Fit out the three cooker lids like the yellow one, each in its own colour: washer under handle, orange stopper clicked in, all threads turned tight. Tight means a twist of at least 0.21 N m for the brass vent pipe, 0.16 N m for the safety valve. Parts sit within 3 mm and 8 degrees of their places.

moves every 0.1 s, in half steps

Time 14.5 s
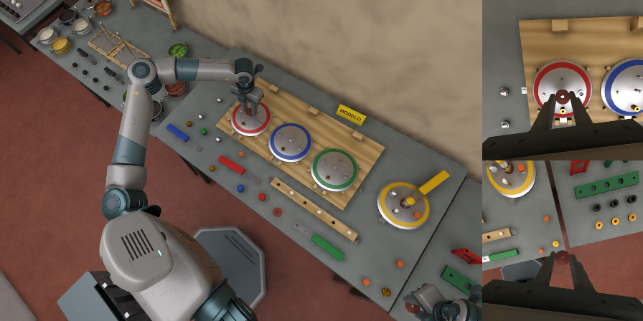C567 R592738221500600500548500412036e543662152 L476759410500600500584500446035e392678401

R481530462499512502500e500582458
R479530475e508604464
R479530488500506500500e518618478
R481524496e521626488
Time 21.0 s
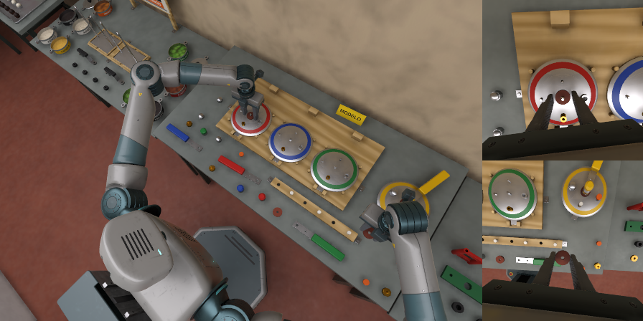C567 R569735277500600500572500431036e569692193 L476768410499600500584500446046e393682402

R416524654e514476648
R414524657e508490661 L498492499
R414526657e499498666 L498468499
R414526657e489500667 L497440498500498500500
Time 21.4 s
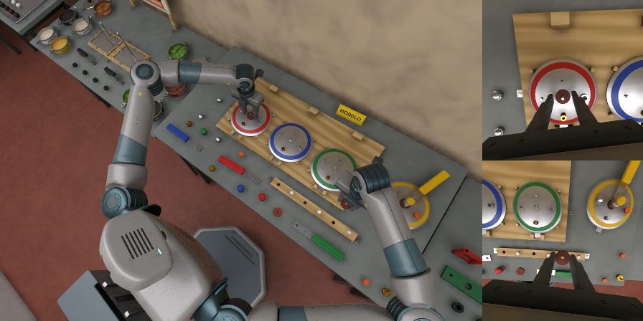C567 R556739303500600499572499431036e571689218 L476765410500600500584500446046e392681402

R414526657e477500668 L482424494500490500500
R416526659 L462424488500480500500
R416524659 L431446480500464500500
R416526659 L402470472500448500500
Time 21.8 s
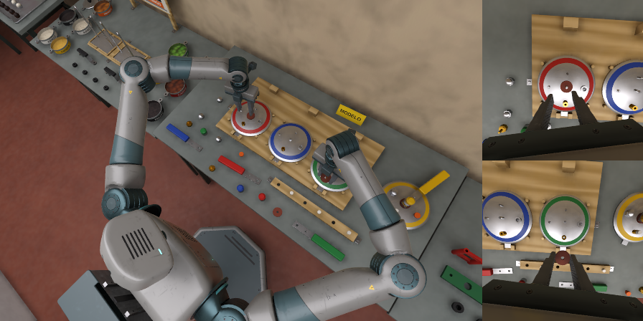C567 R542744328500600499572500431036e567689245 L469755408500600500590500457046e387675401

R416526659 L374490466500432500500e382488499
R416526659 L359496460500422500500e364492494
R416526659 L349496456500418500500e359500487
R418526655 L345498452499414502500e354512481
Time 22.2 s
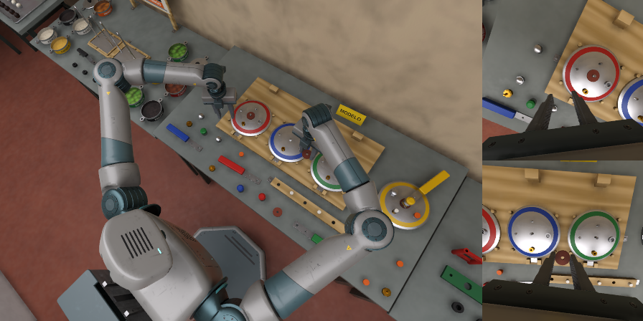C567 R529748354499600499572500431036e555690271 L447754403500600501600500498046e365674401

R426526641 L342498453499414502500e349522473
R437526622 L342498453497414500500e346530464
R453522589 L343498454497414500500
R468522561 L347498452499414502500
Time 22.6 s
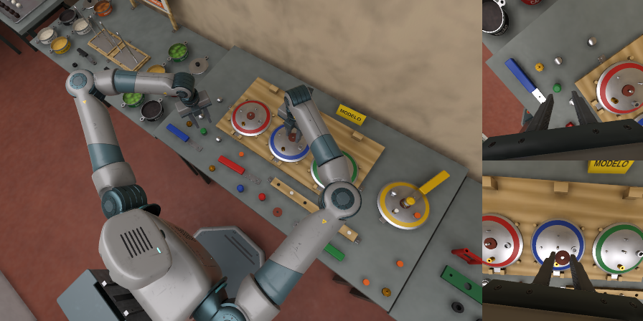C567 R519753373500600499572499431036e540692290 L422754396501600500590499544046e340678395

R484524533 L359498456499422502500
R495530514 L379500462499432502500
R500530503 L409510472499448502500
R503524500 L435524481499464502500
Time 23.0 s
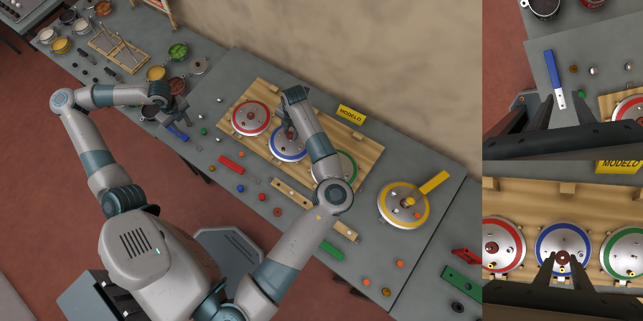C567 R517757377500600500572500431036e537695294 L404755391501600500570499572046e319688386

R501516498 L456546493500480503500
L468562504
L478558506
L487540505
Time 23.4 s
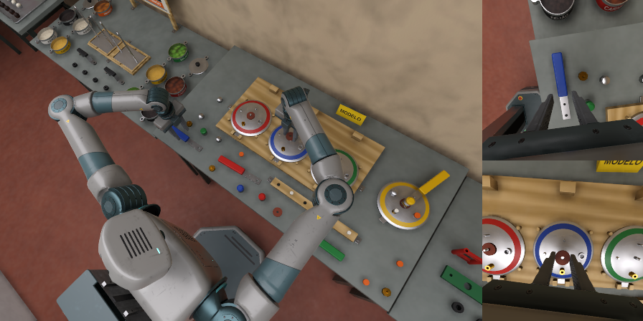C567 R517759377500600500572500431036e537696294 L398764391500600500563500578046e314694383

hold
R501498496 L498506499500500500500
hold
hold
hold
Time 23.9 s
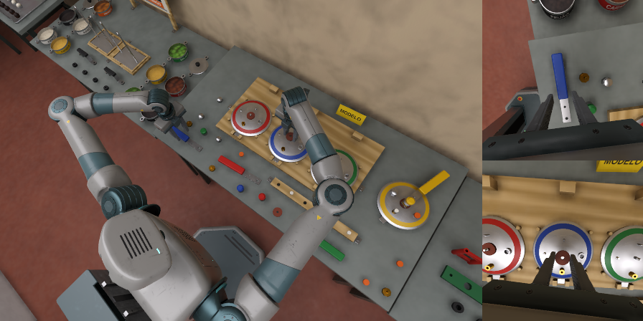C567 R517759377500600500572500431036e537696294 L397766391500600500563500578046e313695383

hold
hold
R501498496
R502498494 L502496497
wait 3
R500498497
hold
hold
L501498496
hold
hold
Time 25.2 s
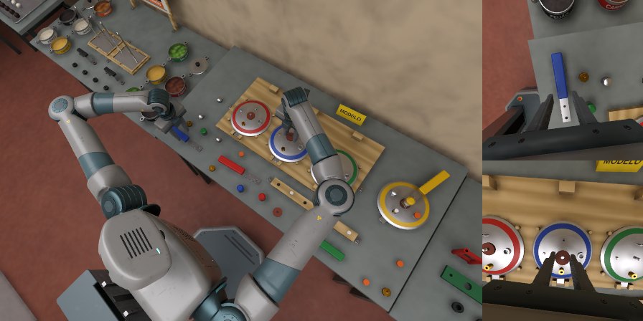C567 R518759376500600500572500431036e537696293 L398766391500600500563500578046e313695383

hold
R500504497
R500510497
R500516497
R500516497
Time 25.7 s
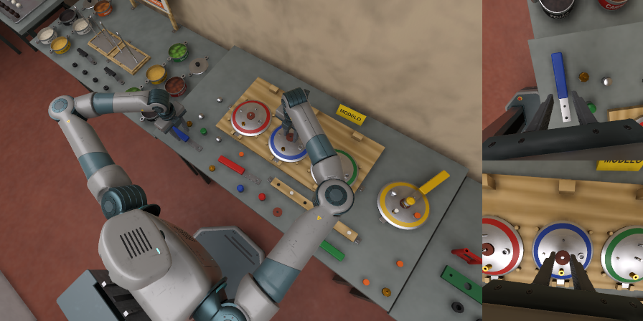C567 R518761376500600500572500431036e537697293 L398766391500600500563500578046e313695383

R500516497
R500518497
R501518498
R501518498
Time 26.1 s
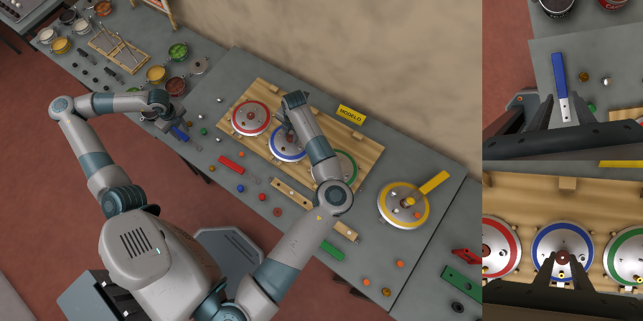C567 R517763376500600500572500431036e537699293 L398766391500600500563500578046e313695383

R500512497
hold
R501502496
hold
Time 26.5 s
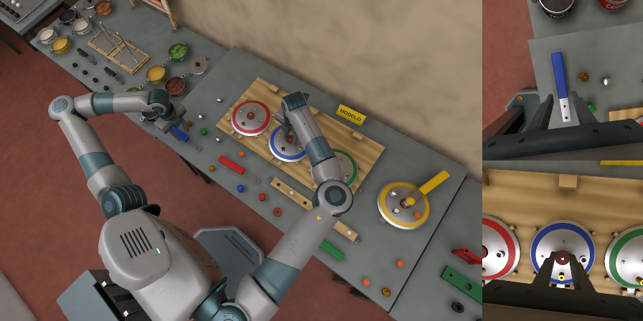C567 R517766376500600500572500431036e537700293 L398766391500600500563500578046e313695383

hold
R500498497
L498510499
L498532499
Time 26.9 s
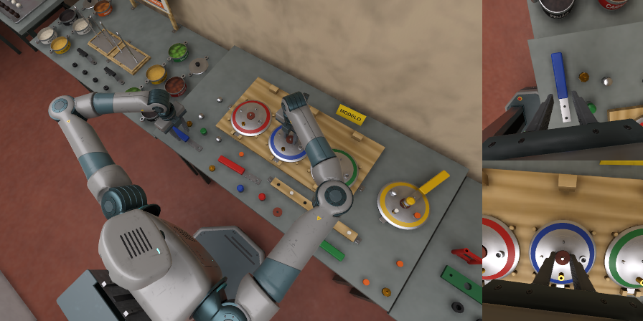C567 R518766376500600500572500431036e537700293 L398766391500600500563500578046e313695383

L498548499
L498552499
L500542497
L500526497
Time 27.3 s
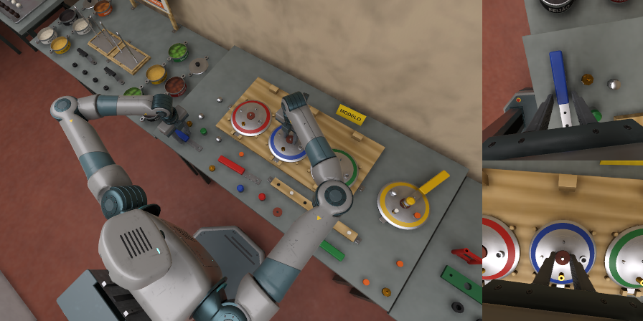C567 R518766376500600500572500431036e537700293 L398774391500600500563500578046e314696383

L500512497
hold
L500500497
hold
L500498497500500500460
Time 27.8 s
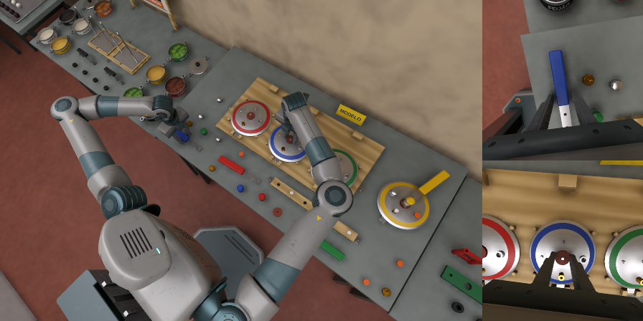C567 R518766376500600500572500431036e537700293 L398776391500600500563500578046e314696383

L500498497500500500460
L500498497500500500460
L500498497500500500490
L500496497500500500490
L500496497500500500490
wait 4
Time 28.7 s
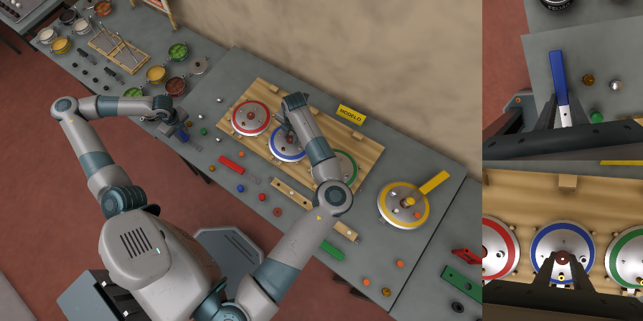C567 R517766376500600500572500431036e537700293 L397776391500600500563500578029e314696383

R500504497
R500510497500500500510
R500510497
L501498498
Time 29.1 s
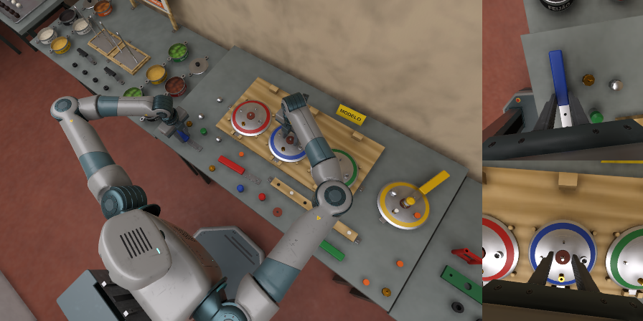C567 R517767376500600500572500431046e537700293 L397776391500600500563500578029e314696383

hold
R501494496
R501470496
R499442494
